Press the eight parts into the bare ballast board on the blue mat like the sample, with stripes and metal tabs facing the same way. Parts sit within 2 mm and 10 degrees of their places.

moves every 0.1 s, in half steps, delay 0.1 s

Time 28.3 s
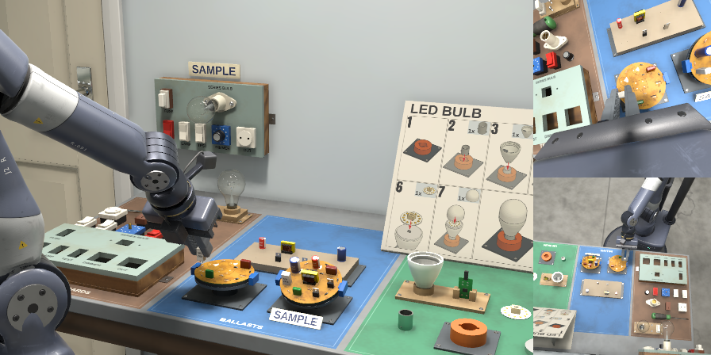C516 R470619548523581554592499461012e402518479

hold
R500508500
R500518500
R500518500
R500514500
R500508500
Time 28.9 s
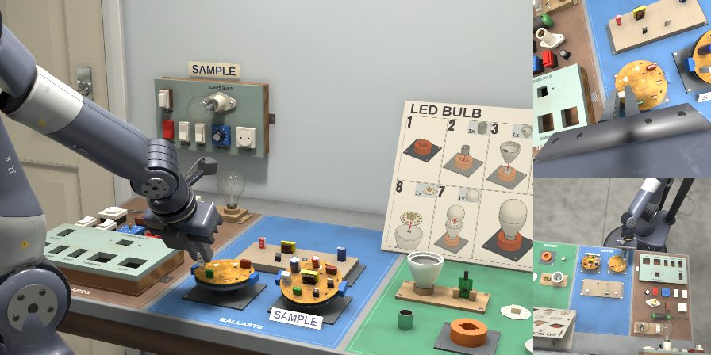C516 R470622548523581554592499461012e405518481

R501504499
R500502500
hold
R500502500
R501502499
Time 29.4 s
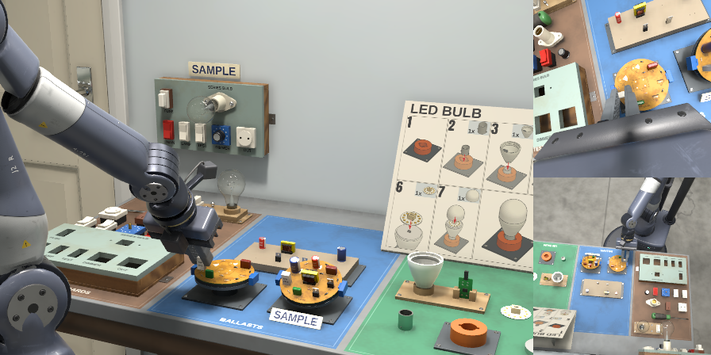C516 R470623548523581554592499461012e406518481

R501504499
R500504500
R500504500
hold
hold
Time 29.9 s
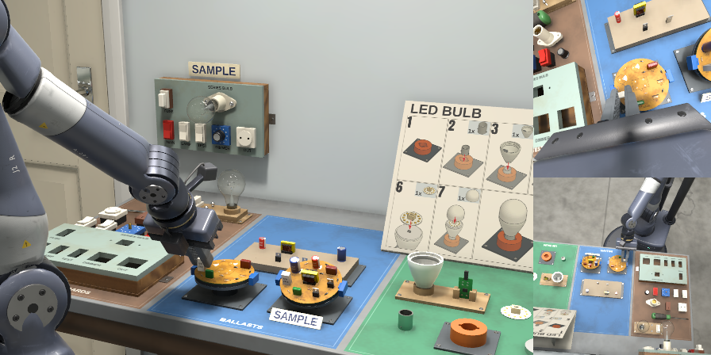C516 R470624548524581554592499461012e406518482

R500506500
R501512501
R501514501
R503516503
hold
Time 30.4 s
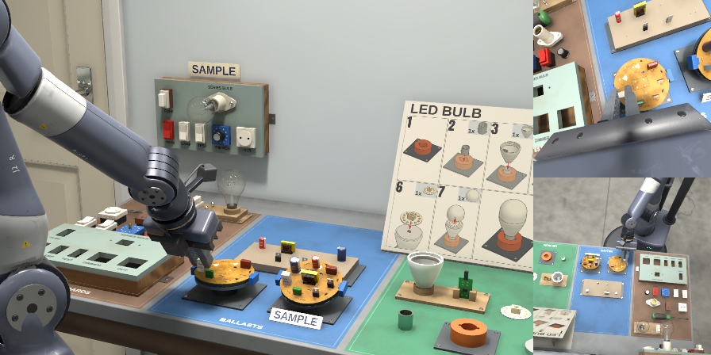C516 R470624548524580555592499461012e407518482

hold
R501510501
R501504501
R500502500
R500498500
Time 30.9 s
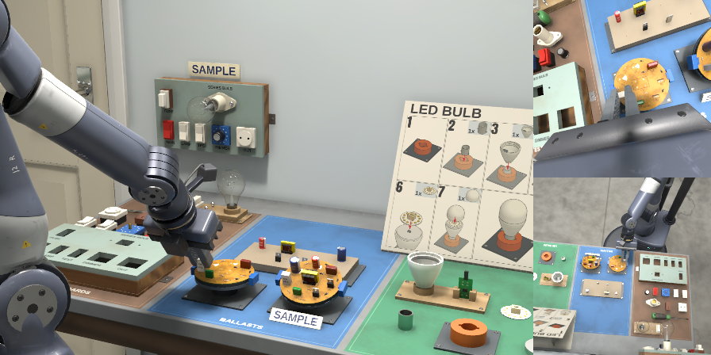C516 R470624548523581554592499461012e406518482

hold
hold
R501500499
R501500499500500500510
R501502499500500500506
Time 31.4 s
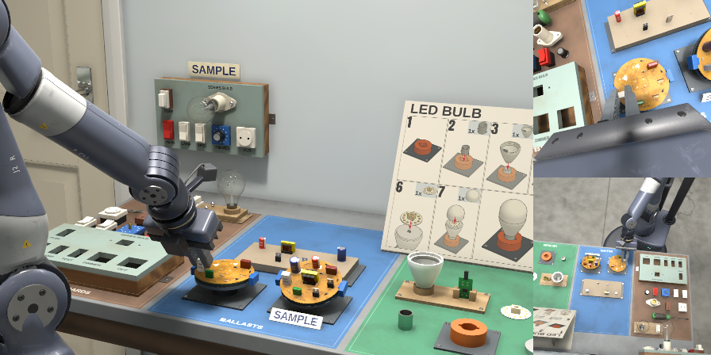C516 R470624548523581554592499461013e406518482

R500502500
R500500500
R500496500
R501480501501500501500
R505464503501500501504
